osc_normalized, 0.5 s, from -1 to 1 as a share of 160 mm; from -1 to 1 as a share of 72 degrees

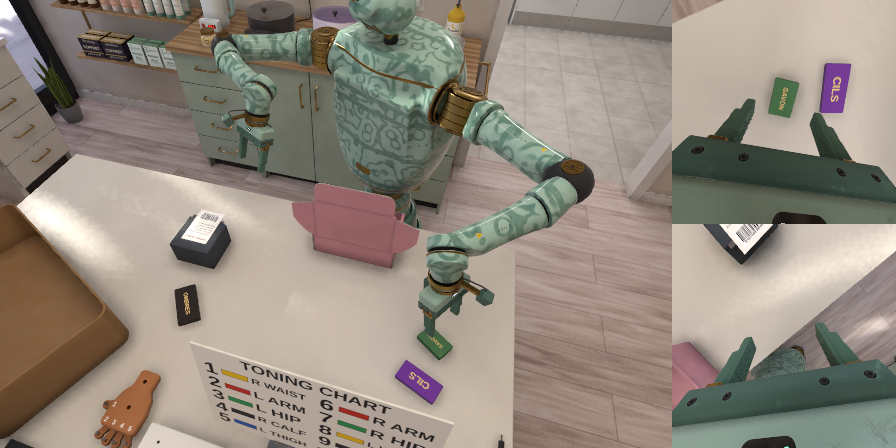R 426 -201 161, 32 0 -95, -1 -100 0, 80. L 434 494 113, 3 20 -98, 99 -10 1, 74. Base. Camera 902 629 938, -46 -46 -76, -70 71 -1

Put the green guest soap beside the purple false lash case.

[0.000, 0.000, 0.000, 0.000, 0.000, 0.000, -0.45, 0.026, 0.013, -0.549, 0.000, 0.001, -0.011, -0.35, 0.000, 0.000, 0.000]
